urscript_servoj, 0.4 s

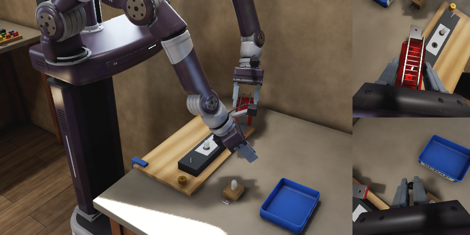R joints -11 46 48 61 113 20 40, 570 -17 100, 45 41 -79, 67 -74 -1, 15. L joints 17 28 61 72 68 36 34, 447 180 122, 21 -51 -84, -92 -40 1, 55. Torso joints 763. Base. Camera 903 -773 723, -52 67 -53, 80 60 -3
servoj([-0.1915, 0.8079, 0.8380, 1.0618, 1.9741, 0.3555, 0.6964]) # right
rq_move(215) # right
servoj([0.2984, 0.4871, 1.0612, 1.2635, 1.1827, 0.6302, 0.5983]) # left
rq_move(105) # left
set_torso([0.763])
set_base([0.000, 0.000, 0.0000])

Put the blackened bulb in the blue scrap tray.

servoj([-0.1528, 1.2323, 0.3741, 0.9353, 1.7258, 0.2805, 1.0609]) # right
rq_move(229) # right
servoj([0.2995, 0.4852, 1.0610, 1.2655, 1.1812, 0.6319, 0.5985]) # left
rq_move(136) # left
set_base([0.000, 0.000, 0.0003])
